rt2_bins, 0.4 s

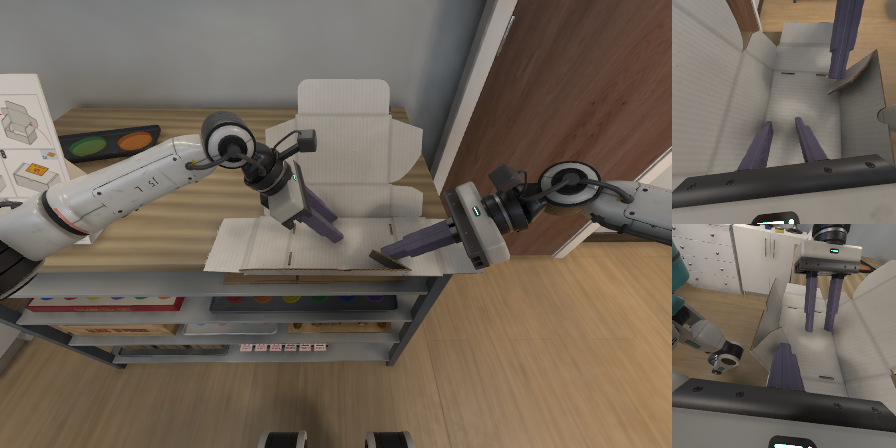R 412 -95 862, 0 82 -58, 100 0 1, 0. L 495 8 839, 13 -53 -84, -97 -24 0, 42. Base. Head 0 49. Camera 146 0 1243, 66 0 -75, 0 -100 0

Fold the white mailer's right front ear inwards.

0 142 77 134 126 129 115 254 128 128 128 128 128 128 171 128 128 128 128 128
